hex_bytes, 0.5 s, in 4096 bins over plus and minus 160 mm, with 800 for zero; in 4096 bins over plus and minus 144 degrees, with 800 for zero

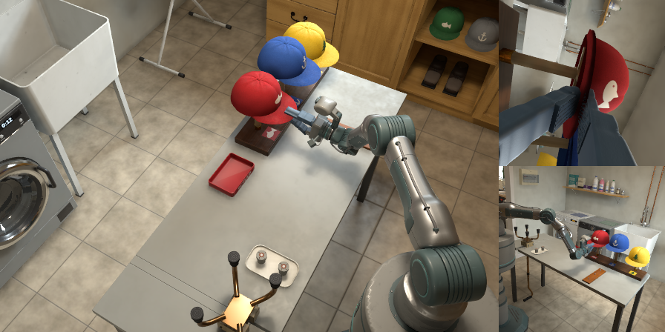R 137 1240 1190, -87 -11 48, 10 -99 -5, 5. Base. Camera 1422, 0 80 61, 100 0 0

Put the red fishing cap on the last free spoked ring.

8037337E8800800800FF0800800800
